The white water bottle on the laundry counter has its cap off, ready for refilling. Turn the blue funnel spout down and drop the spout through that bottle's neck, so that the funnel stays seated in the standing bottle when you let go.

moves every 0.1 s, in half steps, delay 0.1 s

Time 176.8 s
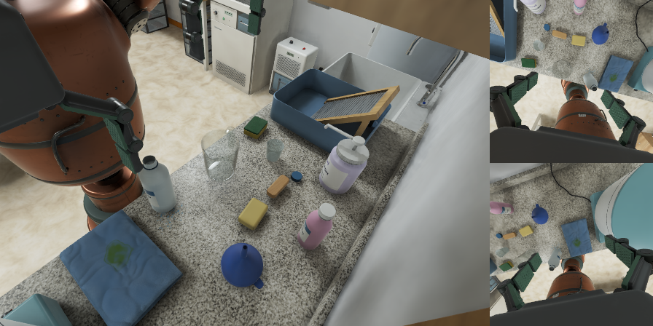C550 R460559281500600500435500424138e375509280 L497552364500600500436500423138e490503451

hold
L494512493498500499500
L487530481497500497460
L478556466494500493460
L472576450492498488460
L470590440489498486460e506502472
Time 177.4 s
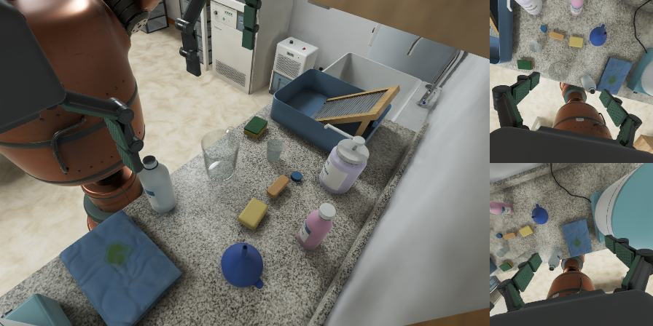C550 R461559281500600500436500424138e375509280 L495559360503600498436500423128e491504450

L472594437489498486460e506502463
L477594435488498488460e508504458
L483594431488498488460e511508448
L493594429486500487460e511512441
L501592426486500487460
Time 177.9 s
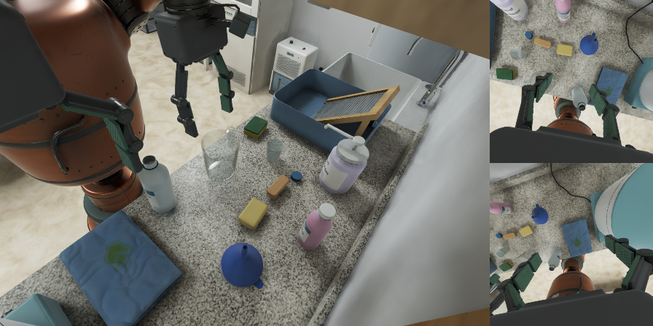C550 R461559281500600500436500424138e375509280 L489581344514599490437501422084e493505440

L511588424486498487465
L520584421487498485500
L533582423487498485500
L545578421487500485500e514534431
L550576424486498487500e513538433
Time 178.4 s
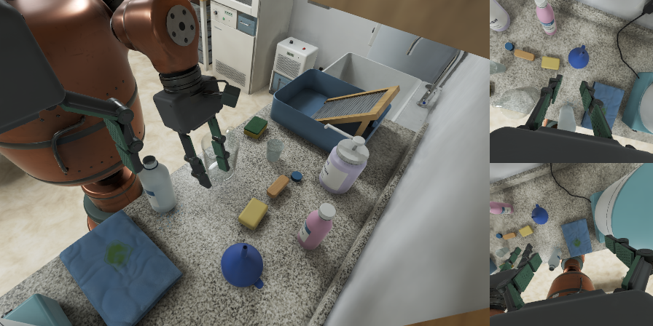C550 R460559281500600500436500424138e375509280 L493602326525595482439501421044e495510423

L552576425486498487500
L549580430487498485500
L549586436487500485500
L540582450490500489500
L530570468493500492500e511546466
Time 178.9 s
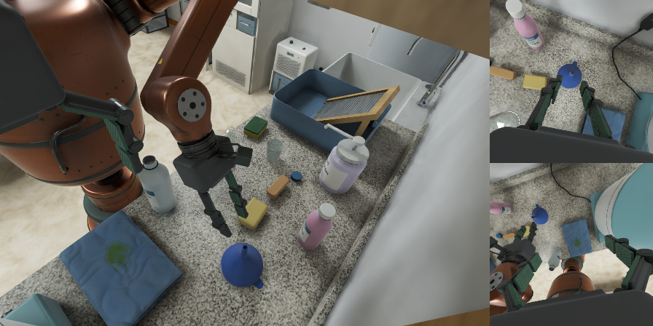C550 R461559281500600500435500424138e375509280 L504621309535590474439501420044e498521407

L517546481494500495500
hold
L503504499
hold
hold
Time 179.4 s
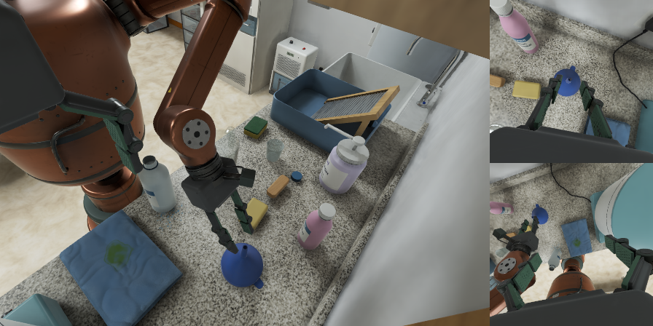C550 R460559281500600500436500424138e375509280 L507629306537588472439500420044e500528402

L508524497
L514548493
L518566490
L518564490
L512554492e505534480
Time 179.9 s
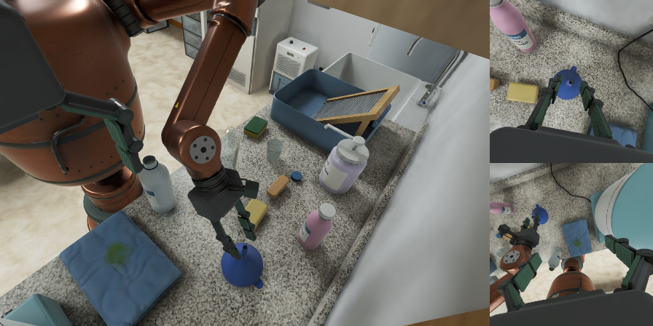C550 R461559281500600500436500424138e375509280 L510638304537588472440500420044e502533400

L509540495
L503522497
hold
hold
L499498502500500500460
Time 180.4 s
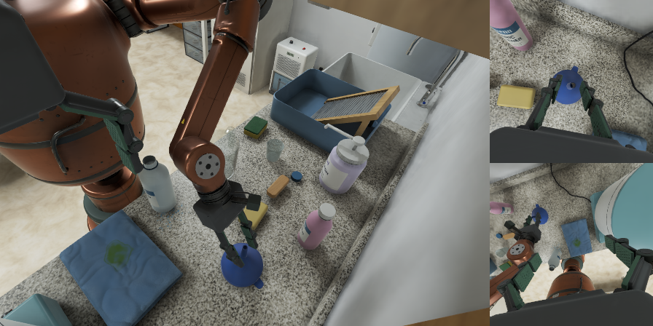C550 R461559281500600500436500424138e375509280 L512645303537588471440500420044e503539397

L499498502500500500460
L500498500500500500460
L500500500500500500460
hold
hold
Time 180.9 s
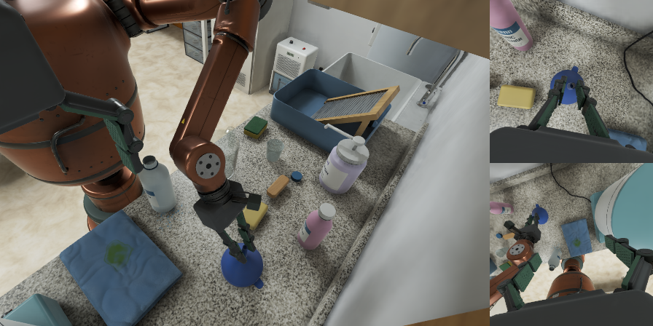C550 R461559281500600500436500424138e375509280 L512645304537588472440500420020e503539397

hold
hold
L500496500
R498502504503506497500 L498480499499500502500
R498504505509512495500 L498464499496498505500
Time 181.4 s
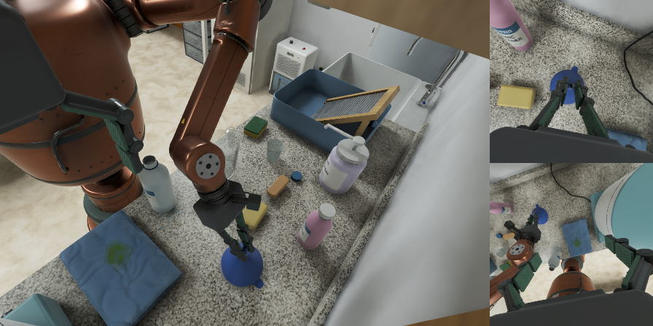C550 R461559281500600500435500424138e375509280 L511645304537588472440500420016e503539397

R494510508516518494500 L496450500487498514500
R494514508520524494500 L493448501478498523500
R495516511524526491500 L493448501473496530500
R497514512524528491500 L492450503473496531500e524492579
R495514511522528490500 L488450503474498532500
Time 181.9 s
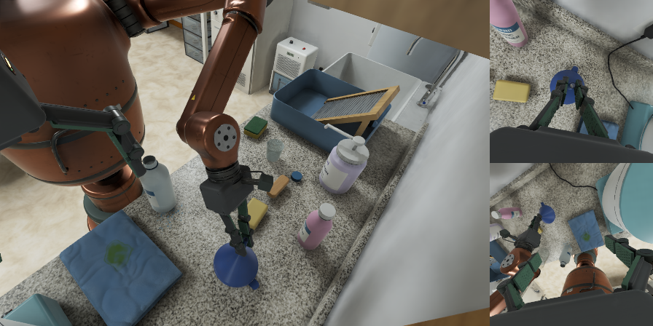C550 R460562283507599514424514437138e370512275 L510634304524588460443480420016e506536408

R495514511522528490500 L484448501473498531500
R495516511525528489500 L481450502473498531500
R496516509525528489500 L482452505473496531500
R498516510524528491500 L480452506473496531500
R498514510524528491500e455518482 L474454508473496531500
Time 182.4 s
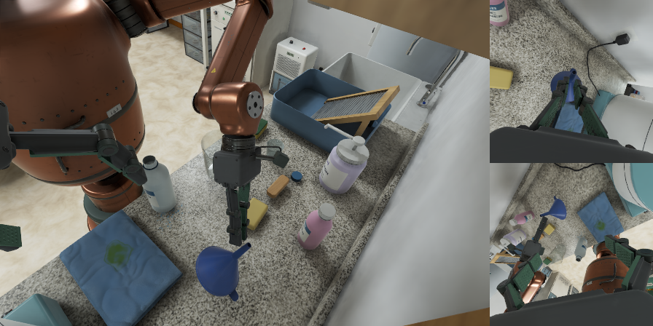C550 R459566285520594528413531461138e360517269 L507622304503581441454449427000e511536425

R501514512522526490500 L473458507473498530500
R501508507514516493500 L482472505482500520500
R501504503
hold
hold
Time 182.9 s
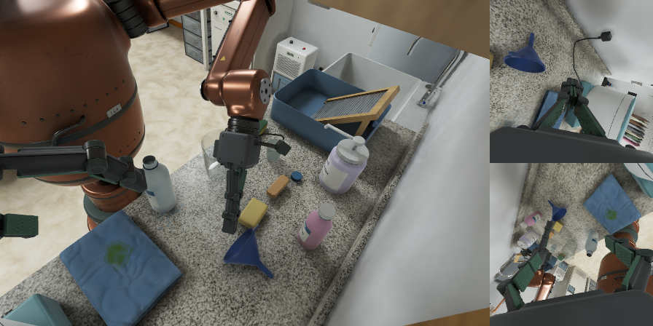C550 R459568287529589536411539477138e353521266 L502615305492571430465432435000e513539437

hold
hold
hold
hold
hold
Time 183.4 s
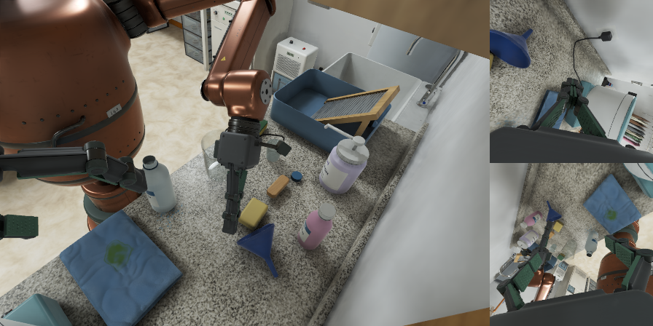C550 R459568287529589536411539477138e353521266 L502615305491571430465432435000e513539436

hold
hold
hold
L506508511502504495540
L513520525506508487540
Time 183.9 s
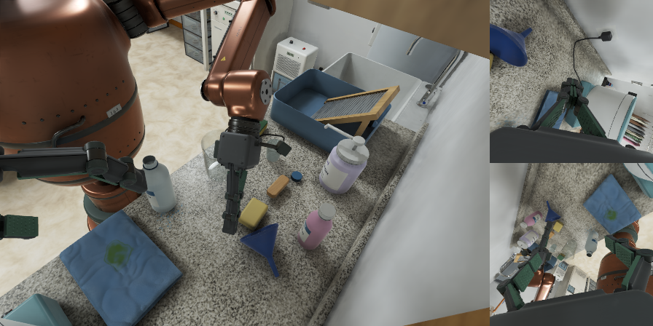C550 R459568287529589536411539477138e353521266 L502615305491571431465433435000e513539436

L522532543509514480540
L526540554512518475540
L530544560515522472540
L530544560516522470540
L533544559516522470540e496492518
